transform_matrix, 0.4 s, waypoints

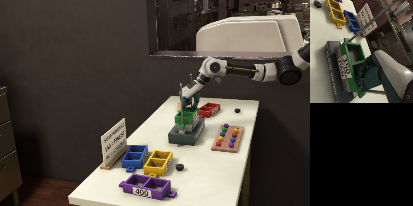R 551 -466 861, 5 -15 -99, 96 26 1, 11, tips 15 28 124, 15 63 125, 7 45 63, -10 43 56, -22 42 51. Base. Camera 880 961 1375, -12 -94 -31, -99 14 -5
matrix: -0.259 0.965 0.046 0.551 0.953 0.263 -0.147 -0.466 -0.154 0.006 -0.988 0.861; gripper: 0.011; thumb: 0.015 0.028 0.124; index: 0.015 0.063 0.125; middle: 0.007 0.045 0.063; ring: -0.010 0.043 0.056; little: -0.022 0.042 0.051
base: 0.000 0.000 0.000

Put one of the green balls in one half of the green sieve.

matrix: -0.259 0.965 0.046 0.551 0.953 0.263 -0.148 -0.466 -0.154 0.005 -0.988 0.864; gripper: 0.014; thumb: 0.014 0.026 0.124; index: 0.015 0.065 0.125
